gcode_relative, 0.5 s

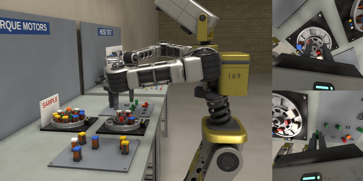R 403 -194 110, 0 -1 -100, 37 -93 1, 9. L 449 -7 104, 0 0 -100, 71 -71 1, 33. Base. Camera 116 1102 422, 19 -96 -21, -98 -19 -2

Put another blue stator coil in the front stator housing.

T1 G91 G1 X-9.0 Y97.4 Z13.1 A0.0 B0.0 C10.8 S0.0
T2 G91 G1 X3.3 Y118.5 Z-8.8 A-0.2 B0.1 C21.0 S32.6
